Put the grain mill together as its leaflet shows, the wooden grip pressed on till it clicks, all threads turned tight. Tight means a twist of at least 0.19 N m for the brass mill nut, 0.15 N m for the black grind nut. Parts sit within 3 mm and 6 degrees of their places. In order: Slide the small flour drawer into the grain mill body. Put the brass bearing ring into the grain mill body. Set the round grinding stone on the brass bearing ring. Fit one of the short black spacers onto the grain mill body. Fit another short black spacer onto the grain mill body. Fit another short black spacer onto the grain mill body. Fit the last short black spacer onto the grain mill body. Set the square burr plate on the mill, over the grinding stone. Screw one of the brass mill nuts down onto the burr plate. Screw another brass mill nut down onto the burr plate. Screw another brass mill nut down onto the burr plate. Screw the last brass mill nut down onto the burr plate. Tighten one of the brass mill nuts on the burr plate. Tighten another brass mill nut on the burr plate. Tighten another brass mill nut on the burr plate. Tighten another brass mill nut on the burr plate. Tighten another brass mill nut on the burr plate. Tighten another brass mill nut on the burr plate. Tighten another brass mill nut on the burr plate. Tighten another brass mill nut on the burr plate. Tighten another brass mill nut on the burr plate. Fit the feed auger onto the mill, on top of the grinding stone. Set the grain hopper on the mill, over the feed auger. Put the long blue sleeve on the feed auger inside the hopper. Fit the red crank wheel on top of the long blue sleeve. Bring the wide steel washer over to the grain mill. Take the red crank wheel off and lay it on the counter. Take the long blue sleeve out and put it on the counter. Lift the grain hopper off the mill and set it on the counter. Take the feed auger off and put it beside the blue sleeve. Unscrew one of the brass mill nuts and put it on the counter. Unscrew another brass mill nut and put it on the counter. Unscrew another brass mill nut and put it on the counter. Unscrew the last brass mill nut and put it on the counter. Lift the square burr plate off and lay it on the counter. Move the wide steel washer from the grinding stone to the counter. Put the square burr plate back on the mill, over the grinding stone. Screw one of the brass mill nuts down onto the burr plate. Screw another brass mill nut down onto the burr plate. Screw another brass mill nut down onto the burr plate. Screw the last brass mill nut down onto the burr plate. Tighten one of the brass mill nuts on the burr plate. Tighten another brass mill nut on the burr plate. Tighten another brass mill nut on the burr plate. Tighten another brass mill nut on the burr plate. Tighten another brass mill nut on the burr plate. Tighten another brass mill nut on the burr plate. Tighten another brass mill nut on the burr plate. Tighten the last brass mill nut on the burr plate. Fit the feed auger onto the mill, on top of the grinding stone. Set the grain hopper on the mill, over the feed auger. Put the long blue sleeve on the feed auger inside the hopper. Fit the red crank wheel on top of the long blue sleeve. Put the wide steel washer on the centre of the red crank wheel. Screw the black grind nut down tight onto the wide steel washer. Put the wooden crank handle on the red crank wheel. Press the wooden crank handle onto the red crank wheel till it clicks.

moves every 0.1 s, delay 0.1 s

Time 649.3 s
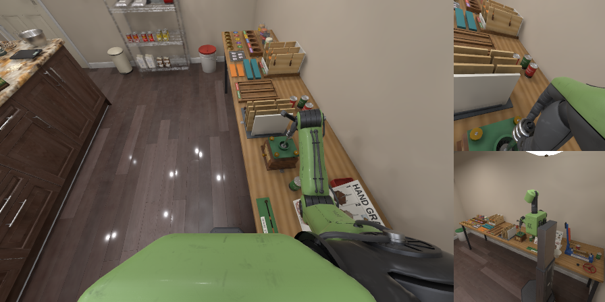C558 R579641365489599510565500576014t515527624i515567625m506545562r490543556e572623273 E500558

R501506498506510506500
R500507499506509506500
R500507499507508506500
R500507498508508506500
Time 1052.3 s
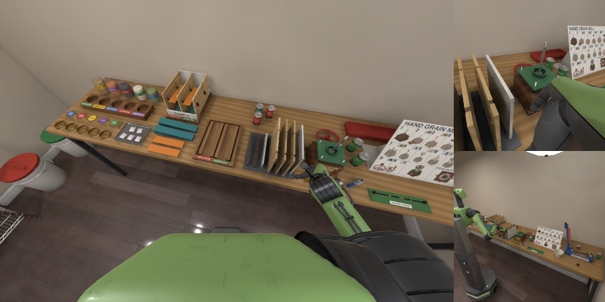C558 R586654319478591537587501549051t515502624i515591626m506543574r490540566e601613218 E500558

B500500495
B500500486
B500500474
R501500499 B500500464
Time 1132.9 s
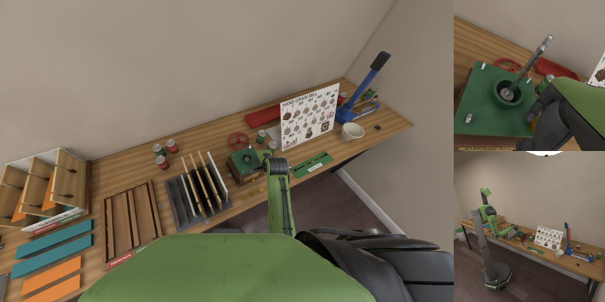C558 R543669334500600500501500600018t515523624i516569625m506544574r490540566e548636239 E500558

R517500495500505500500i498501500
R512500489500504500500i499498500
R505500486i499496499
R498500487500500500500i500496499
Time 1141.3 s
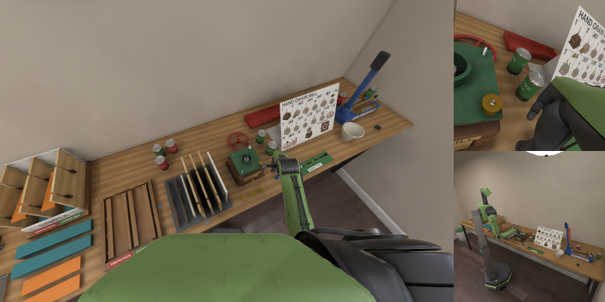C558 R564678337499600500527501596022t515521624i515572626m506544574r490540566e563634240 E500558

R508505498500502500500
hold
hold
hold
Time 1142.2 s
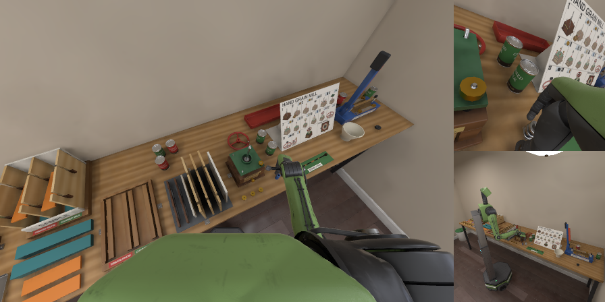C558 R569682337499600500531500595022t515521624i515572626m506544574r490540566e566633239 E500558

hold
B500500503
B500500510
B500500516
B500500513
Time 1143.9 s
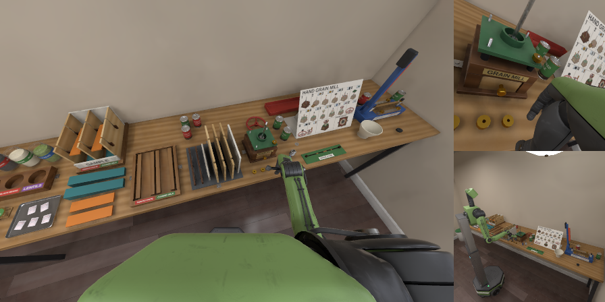C558 R569681337499600500531500595022t515521624i515572626m506544574r490540566e566633241 E500558

hold
hold
hold
hold
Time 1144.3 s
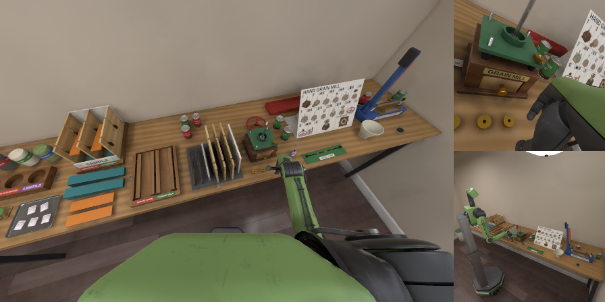C558 R569682336499600500531500595022t515521624i515572626m506544574r490540566e566633238 E500558

hold
R500501501
hold
hold
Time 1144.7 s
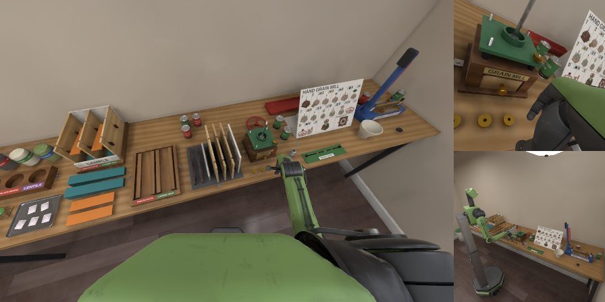C558 R569682336499600500531500595022t515521624i515572626m506544574r490540566e566633239 E500558

R497503510500498500500t500499500i500501500
R495507520500497500500
R494508524500497500500
R495507521500497500500
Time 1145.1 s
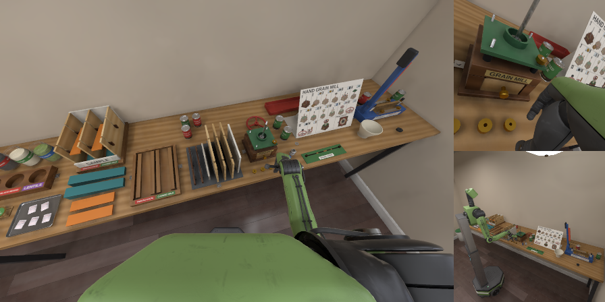C558 R567684342500600500529500596023t515521624i515573626m506544574r490540566e564633246 E500558

R497504512
R499501503
hold
hold
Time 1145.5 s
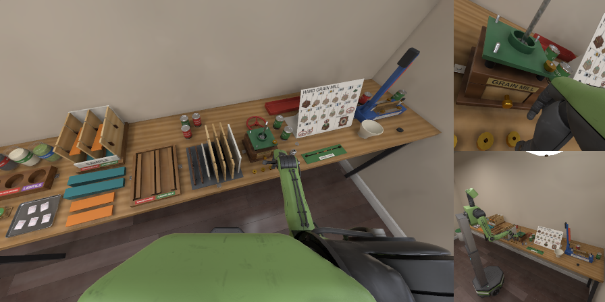C558 R566685346500600500527500596023t515520624i515573626m506544574r490540566e562633249 E500558

R500515500500499500500
R500529501500498500500
R500531500500498500500
R500523500
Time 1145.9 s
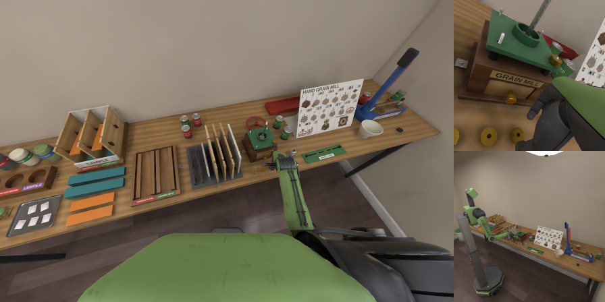C558 R566693346500600500525500597023t515520624i515573626m506544574r490540566e561633250 E500558

R500513500500499500500
hold
hold
hold
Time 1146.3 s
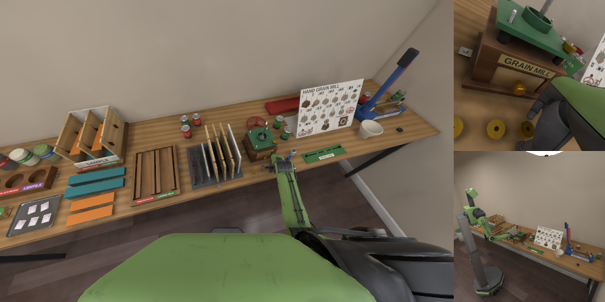C558 R566698346500600500524500597023t515520624i515573626m506544574r490540566e561633250 E500558

Rt500505500i500494500
hold
Rt500505500i500494500
Rt500504500i500494500
Rt500504500i500494500
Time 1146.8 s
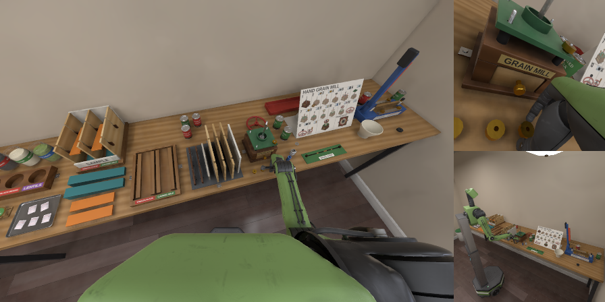C558 R566698346500600500524500597015t515526624i516567626m506543574r490540566e561633250 E500558

Rt500504500i500494500
Rt500501500i500497499
Rt500505499i500493498m500500499
Rt500510497i501490496m501500497r500500497
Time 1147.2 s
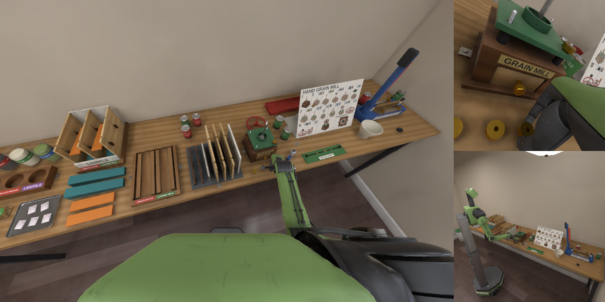C558 R566698346500600500524500597012t515527625i515563626m506544574r490540566e561633250 E500558

Rt501513496i502489496
Rm500500497r500500497
R500500500i502488497m500500497r500500497
Rm500500497
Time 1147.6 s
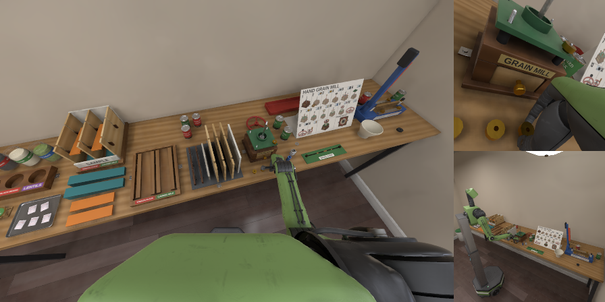C558 R566698346500600500524500597010t515528624i516562625m507544571r490540563e561633250 E500558

Rm500500497r500500497
hold
R500492500t500510498i501489497m500500497r500501497
R500478500500501500500t500506499i501493498m500500497
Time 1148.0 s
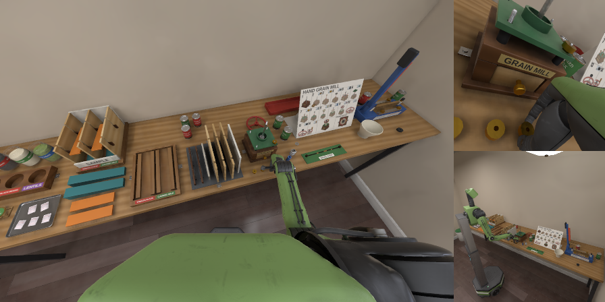C558 R566697346500600500524500597010t516528624i516562626m507544567r490540559e561633250 E500558

R499463500500502500500t500505499i501494498r500501499
R498451501500503500500
R493449506500501500500t500507499m500500501r500501501
R484452514500497500500t500508498i501493498
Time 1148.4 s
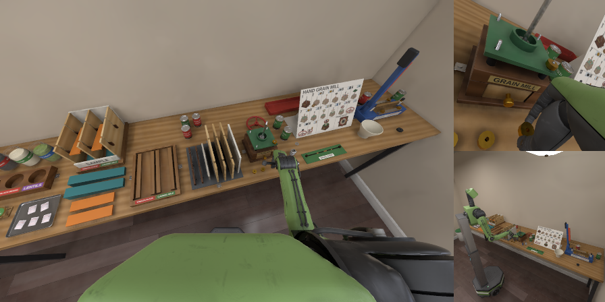C558 R566684346500600500526500596011t515527624i516562625m507544565r490541558e562633249 E500558

R473460521499493500500t500509498i501491498m500501500r500501500
R465468527499489500500t500510497i501490497m500501498r500501499
R462473529500488500500t500511497i501489497r500501498
R463474527500487500500m500500498
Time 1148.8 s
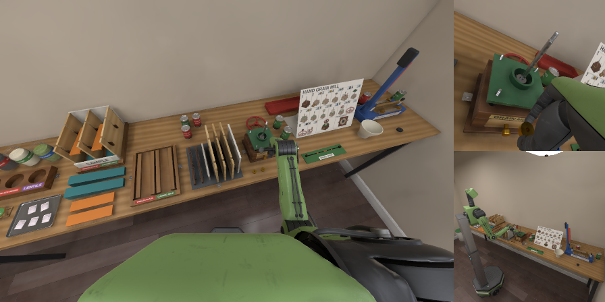C558 R554665355500600500515500599010t515528624i515563626m507545564r490543558e554632261 E500558

R469483521500489500500i502489497
R479498513501492500500t500507499i501492498
R489508506t500505499i501494498m500500501r500499501
Rm500500502r500499502
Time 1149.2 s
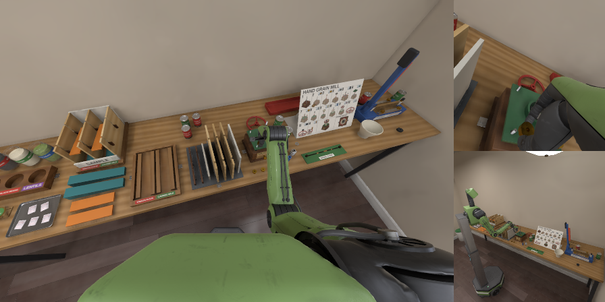C558 R544660363500600500502500600010t515528624i515563626m507545563r490543556e548630268 E500558

R499501500500500500500m500500503
Ri501494499r500499502
R499500500
hold
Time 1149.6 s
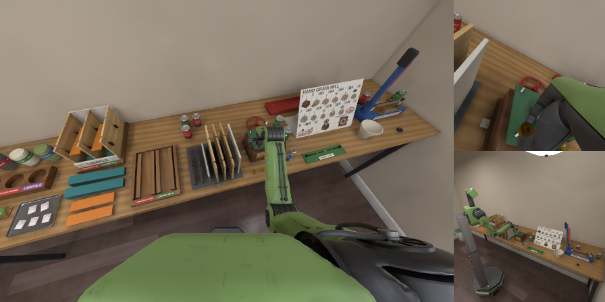C558 R543661363500600500501500600011t515528624i515563625m507544566r490542558e547630268 E500558

R500500500500500500500
R500500500
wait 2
R499504503
R499508505
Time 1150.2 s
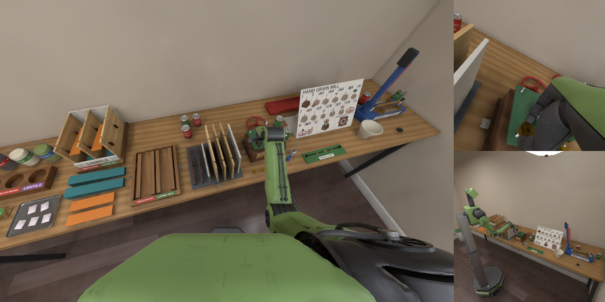C558 R543662364500600500501500600011t515528624i515563626m507545566r490541559e547630268 E500558

R500510504
R500511501
R500511500
R500510499
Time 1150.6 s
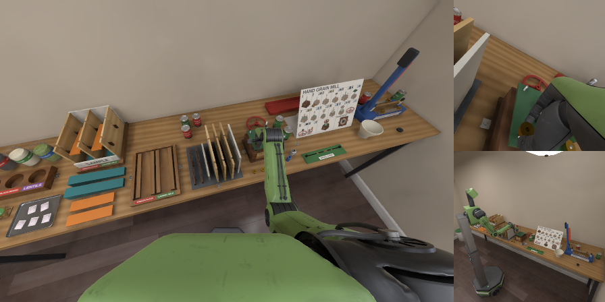C558 R542666365500600500501500600011t515528624i515563626m507545566r490541559e547630268 E500558

hold
R500502500
hold
R499500500
Rt501505499i500496499m500500501
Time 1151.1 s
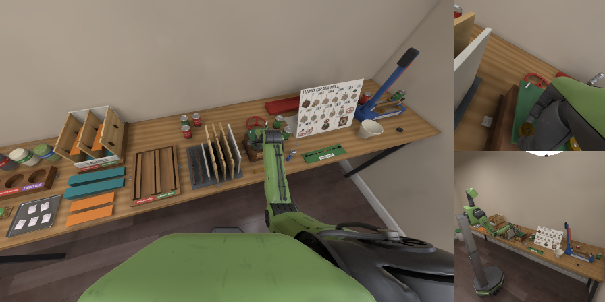C558 R542668365500600500501500600011t514528624i515562626m507544566r490541559e547630268 E500558

Rt500501500i500499500
Rt500499500i500501500m500500499
R500502500t500498500i500502500m500500499
R501504498t500497500i500503500
R502503493t500496500i500504500
R502501489t501496500i500507500m500499503r500499503
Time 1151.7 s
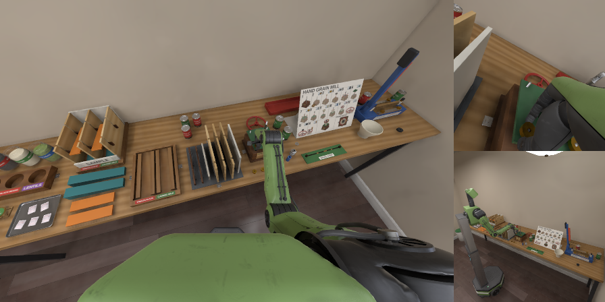C558 R543669364500600500501500600014t514526624i515565626m507545566r490541559e547630268 E500558

R506500489500502500500t501498500i500505499m500499505r500499505
R510500490500504500500m499500506r500499505
R510500490m499500505r500500504
R507500487499502500500i500494499m500500504
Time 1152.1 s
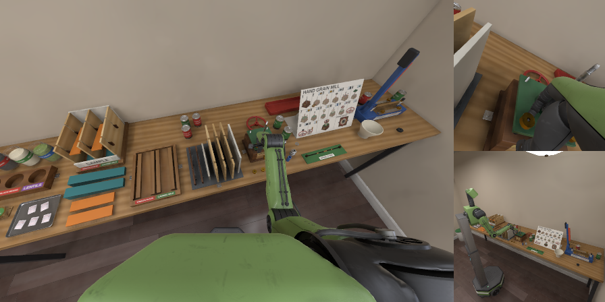C558 R546669360500600501504499600023t515522624i515577626m506544571r490540564e549632263 E500558

R500501485499500500500i500493499m500500502
R494500487500498500500i500492499m500500501
R487500491500496500500i501491499
R483500496500495500500i502492499
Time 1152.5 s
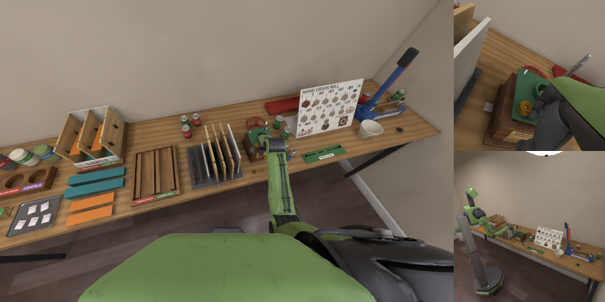C558 R546669356500600500504500600022t515522624i514575625m506543574r490540566e549633259 E500558

R481500502500495500500i501496500
R483501508500495500500i501501501
R489501513i500504501
R497501514i500504501
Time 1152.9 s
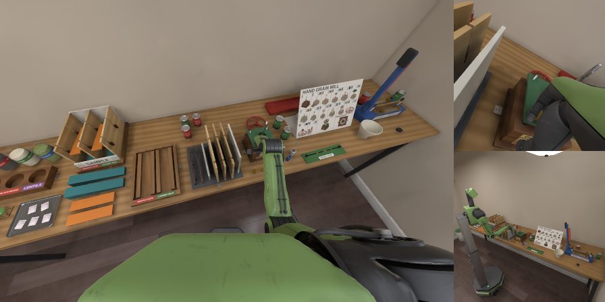C558 R541669356500600501498499600017t515522624i516565624m506543574r490540566e546633260 E500558

R504500513500501500500i499504501
R508499510500503500500i499505501
R513499506500504500500i498505501
R518500502500505500500i498505500
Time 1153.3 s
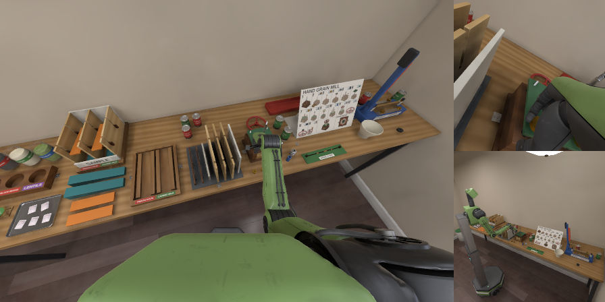C558 R541669361500600500499500600019t515523624i516570626m506543574r490540566e547631265 E500558

R518501495500505500500i498501499
R515501489500504500500i499497499
R506500486i499496499
R498499486i500495500
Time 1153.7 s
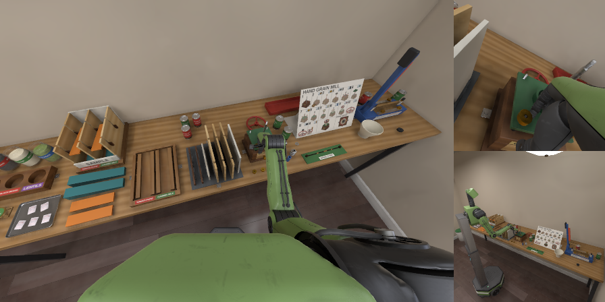C558 R546669359500600500505500600021t515522624i514574625m506543574r490540566e549632261 E500558

R493499489500498500500i500496500
R489500491499496500500i501494500
R484500496499495500500i501492499
R479501501500494500500i501493499
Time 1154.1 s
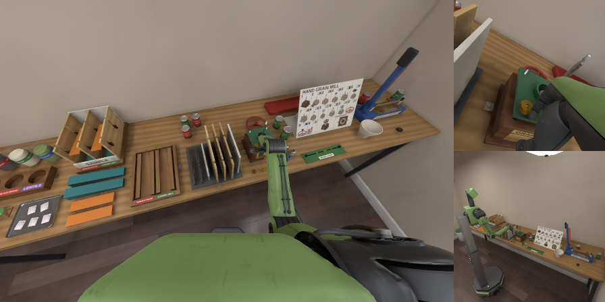C558 R544669355500600500503500600020t515522624i514570625m506543574r490540566e546633258 E500558

R481501508500495500500i501499500
R487501513500496500500i500503501
R497501515500499500500i500504501
R505500513500501500500i499504501
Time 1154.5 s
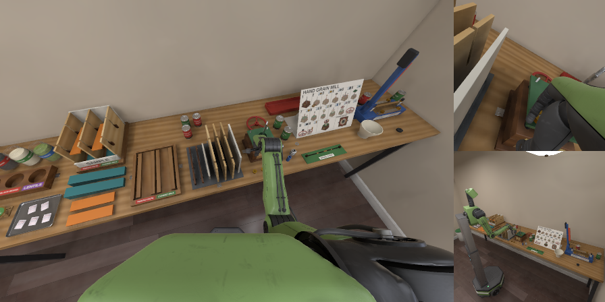C558 R540669357500600500497500600017t515522624i516566625m506543574r490540566e546632261 E500558

R509499509500503500500
R513499506500504500500i499504500
R517500501500505500500i498504500
R519500495500505500500
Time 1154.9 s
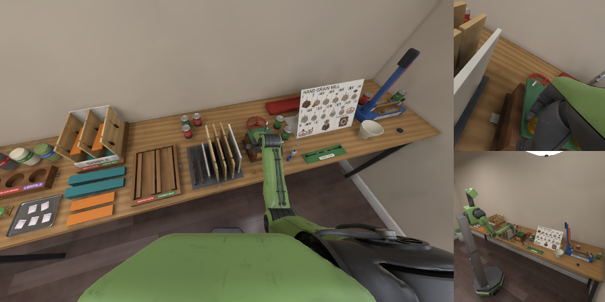C558 R542669361500600500500500600020t515522624i516572626m506543574r490540566e547631265 E500558

R515500489500504500500i499497499
R507500486i500495499
R498500486500500500500i500495499
R493500488500498500500i500495499
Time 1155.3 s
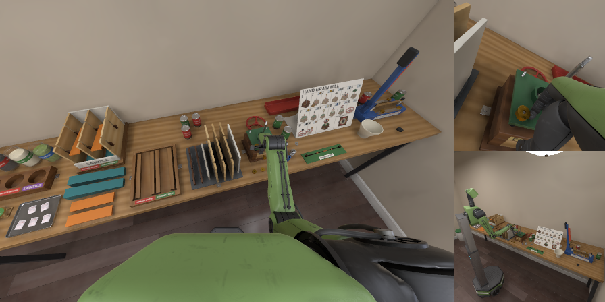C558 R546669358500600500505500600021t515522624i514574625m506543574r490540566e549632261 E500558

R488501492500496500500
R484500496500495500500i501495500
R481500502499495500500
R483501508499495500500
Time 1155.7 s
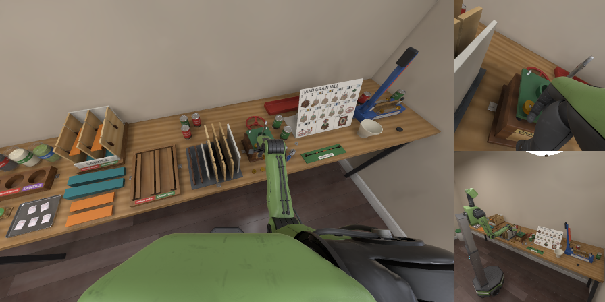C558 R543669355500600501502499600018t515522624i515567624m506543574r490540566e546633258 E500558

R489501513i500504501
R497501515i500504501
R504500513500501500500i500505501
R509500510500502500500
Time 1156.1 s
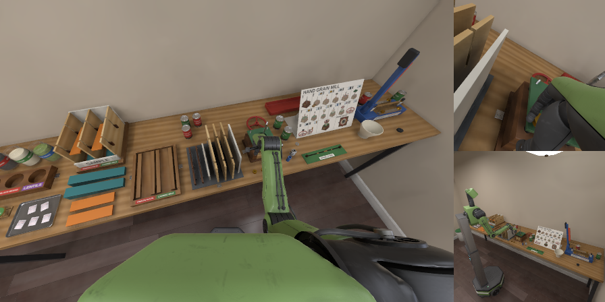C558 R540669358500600500497500600018t515522624i516568625m506543574r490540566e545632262 E500558

R513499506501504500500i499504500
R517500501500505500500i498503500
R517500495500505500500
R514500490500504500500i498497499
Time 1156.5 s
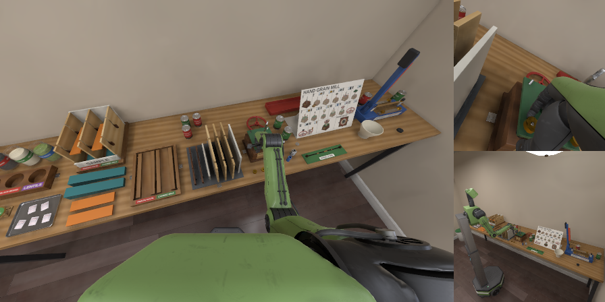C558 R543669361500600500502500600022t515522624i516575626m506543574r490540566e548631264 E500558

R507500486i499495499
R499500485i500494499
R493500488500498500500
R488501491500496500500i501494500
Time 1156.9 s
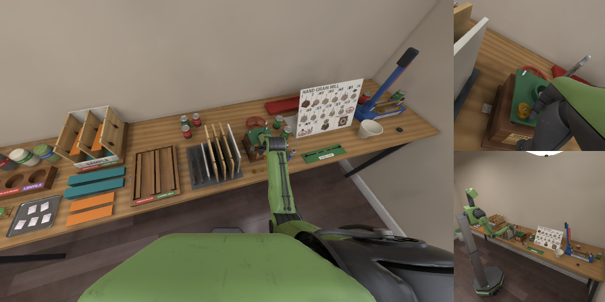C558 R546669357500600500505500600021t515522624i514574625m506543574r490540566e549633260 E500558

R484500497500495500500
R481500502500495500500i501498500
R483500509500495500500
R489501513i500504501
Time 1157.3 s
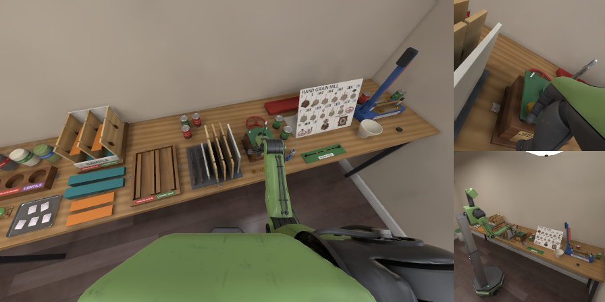C558 R542669355500600501500499600017t515522624i515565625m506543574r490540566e546633259 E500558

R497501514i499504501
R504500513500501500500i499504501
R509500509500503500500i499504500
R513499506500504500500
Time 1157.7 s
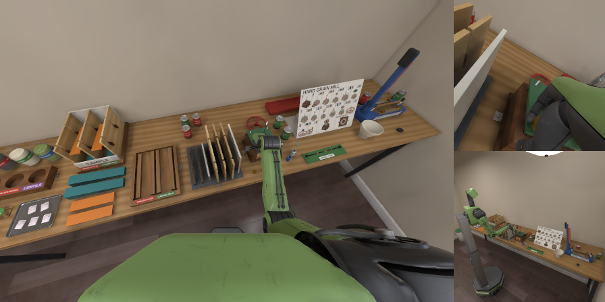C558 R539669360500600500498500600018t515522624i516568625m506543574r490540566e545632263 E500558

R517500501500505500500i498504500
R518500495500505500500
R514500489500504500500i499497499
R507500486i500495499
